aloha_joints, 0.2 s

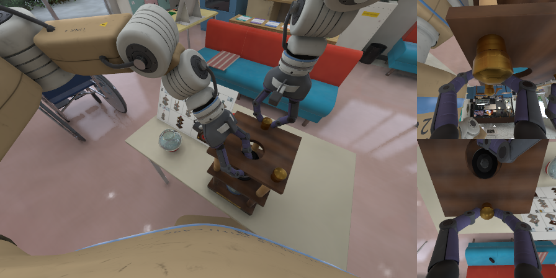R joints 132 12 -114 98 -70 37 118, 380 -140 339, 0 0 -100, 55 83 0, 20, tips 0 -18 145, 0 19 146. L joints 99 11 -86 105 -54 22 -13, 261 -71 308, -31 -56 -77, 88 -48 0, 32, tips 0 23 146, 0 -26 146. Torso joints 495. Base. Head 4 54. Camera 94 5 634, 58 4 -81, 7 -100 0
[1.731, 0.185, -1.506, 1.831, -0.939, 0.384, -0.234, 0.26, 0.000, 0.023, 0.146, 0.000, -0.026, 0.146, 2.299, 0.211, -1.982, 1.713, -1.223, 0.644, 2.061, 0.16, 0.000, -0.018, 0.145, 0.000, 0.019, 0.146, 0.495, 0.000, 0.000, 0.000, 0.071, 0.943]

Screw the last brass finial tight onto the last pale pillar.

[1.731, 0.185, -1.506, 1.832, -0.939, 0.385, -0.233, 0.14, 0.000, 0.000, 0.136, 0.000, 0.007, 0.133, 2.282, 0.215, -1.967, 1.713, -1.240, 0.627, 2.451, 0.05, 0.000, 0.005, 0.136, 0.000, -0.012, 0.131, 0.495, 0.000, 0.000, 0.000, 0.070, 0.942]
